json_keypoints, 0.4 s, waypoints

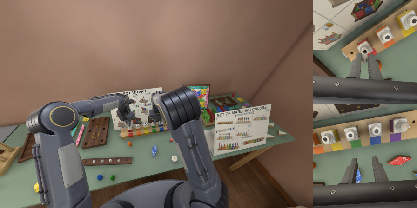R 494 -123 142, 0 0 -100, -8 -100 0, 29. L 544 83 128, 0 0 -100, -64 -77 0, 13. Base. Camera 55 -17 734, 72 -16 -67, -21 -98 0
{"right": {"points": [493.6, -122.6, 261.6, 495.7, -98.6, 141.6, 491.9, -147.3, 141.7]}, "left": {"points": [544.6, 82.2, 247.6, 533.9, 69.8, 127.5, 554.7, 95.2, 127.6]}, "base": [0.0, 0.0, 0.000]}

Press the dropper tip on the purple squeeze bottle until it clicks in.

{"right": {"points": [493.7, -122.7, 261.6, 495.8, -98.8, 141.5, 491.9, -147.5, 141.7]}, "left": {"points": [545.8, 82.1, 238.9, 536.5, 71.5, 118.9, 554.5, 93.5, 118.9]}, "base": [0.0, 0.1, 0.000]}
